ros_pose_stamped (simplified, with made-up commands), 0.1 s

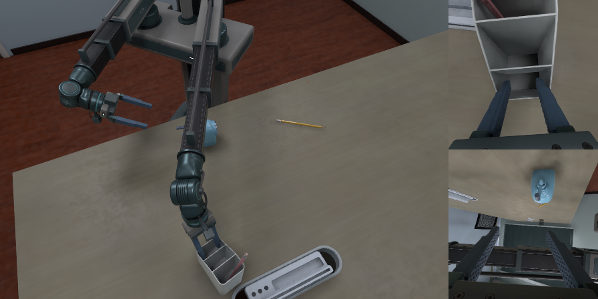R 561 172 207, -36 85 -38, -92 -39 0, 80. L 838 545 77, 18 33 -93, 88 -48 0, 42. Camera 1070 695 958, -53 -24 -81, -42 91 0
right_pose: {position: {x: 0.5612, y: 0.1721, z: 0.2073}, orientation: {x: -0.692, y: 0.460, z: 0.465, w: 0.306}}
right_gripper: {position: 0.0800}
left_pose: {position: {x: 0.8380, y: 0.5450, z: 0.0766}, orientation: {x: -0.844, y: -0.501, z: -0.165, w: 0.096}}
left_gripper: {position: 0.0424}

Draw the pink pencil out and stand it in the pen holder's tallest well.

right_pose: {position: {x: 0.5611, y: 0.1719, z: 0.2074}, orientation: {x: -0.692, y: 0.460, z: 0.465, w: 0.307}}
left_pose: {position: {x: 0.8277, y: 0.5386, z: 0.0772}, orientation: {x: -0.857, y: -0.479, z: -0.167, w: 0.091}}
left_gripper: {position: 0.0425}
